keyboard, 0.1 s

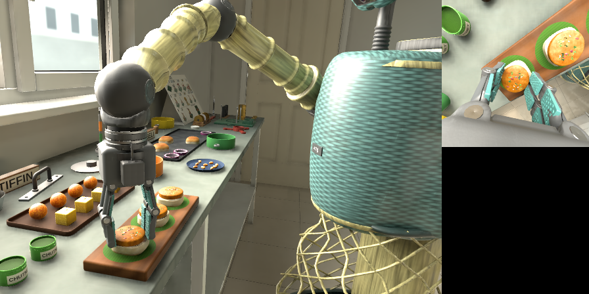R -143 273 495, 0 100 1, 89 -1 46, 51. Camera 331, 1 24 97, 100 -5 0

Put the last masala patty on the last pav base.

> z14
